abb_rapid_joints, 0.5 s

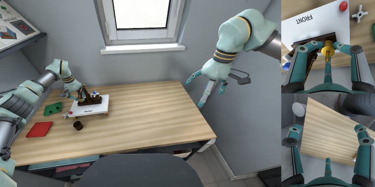R joints 105 54 -83 110 -123 133 100, 439 -282 321, 0 0 -100, 0 100 0, 142, tips 0 -82 147, 71 41 147, -71 41 147. L joints 75 43 -68 56 -141 113 87, 606 410 116, 1 -4 -100, -39 92 -4, 33, tips 0 25 146, 22 -11 146, -21 -12 146. Torso joints 428. Base. Camera 110 -1 627, 72 -1 -69, -1 -100 0
T_ROB_R: MoveAbsJ [105.4,53.9,-82.8,109.8,-123.3,132.8,99.7], vmax, fine, tool0;
T_ROB_R: g_MoveTo 142.1;
T_ROB_R: Set_thumb [0.0,-81.8,146.7];
T_ROB_R: Set_index [70.7,40.8,146.7];
T_ROB_R: Set_middle [-70.7,40.8,146.7];
T_ROB_L: MoveAbsJ [74.8,42.5,-67.8,56.0,-140.6,112.7,87.0], vmax, fine, tool0;
T_ROB_L: g_MoveTo 32.6;
T_ROB_L: Set_thumb [0.0,24.6,145.9];
T_ROB_L: Set_index [21.6,-11.3,146.2];
T_ROB_L: Set_middle [-20.6,-12.2,145.7];
Set_torso [427.6];
Set_base [0.0,0.0,0.0];

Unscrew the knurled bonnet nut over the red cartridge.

T_ROB_L: MoveAbsJ [76.4,43.0,-71.8,56.0,-136.5,110.2,65.3], vmax, fine, tool0;
T_ROB_L: g_MoveTo 15.1;
T_ROB_L: Set_thumb [0.0,14.7,142.3];
T_ROB_L: Set_index [6.7,-3.9,140.1];
T_ROB_L: Set_middle [-7.2,-4.6,139.7];
